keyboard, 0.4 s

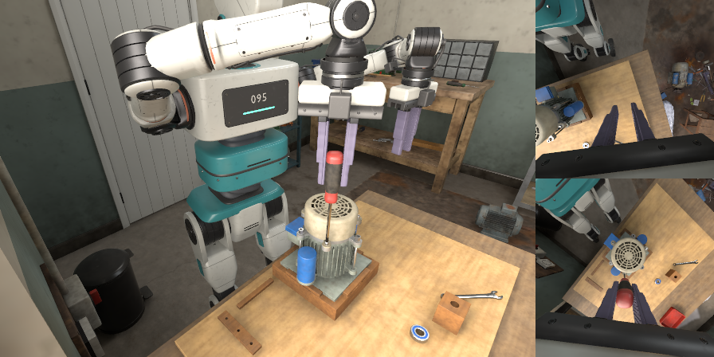R 113 266 476, 0 100 0, 97 0 -23, 29. L 352 327 738, 0 100 0, 83 0 56, 30. Base. Camera 597, -1 49 87, 100 2 0

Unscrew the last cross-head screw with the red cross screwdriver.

R> a1 f1 s1 q46 x28
